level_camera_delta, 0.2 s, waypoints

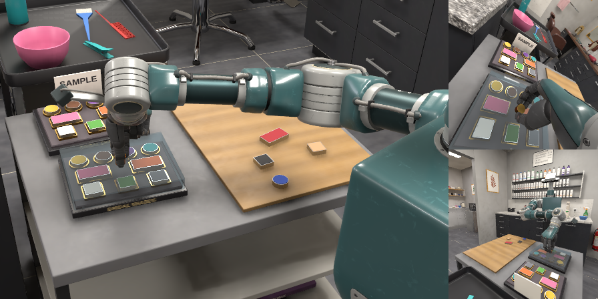R -166 674 937, -4 100 -3, -13 3 99, 14, tips 15 30 125, 24 59 125, 6 58 124, -10 43 56, -22 42 51. Camera 734, 2 57 82, 100 -4 0

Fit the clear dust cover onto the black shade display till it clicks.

R502518500501500499486t501515496i499494498m500493498r500500500l500500500
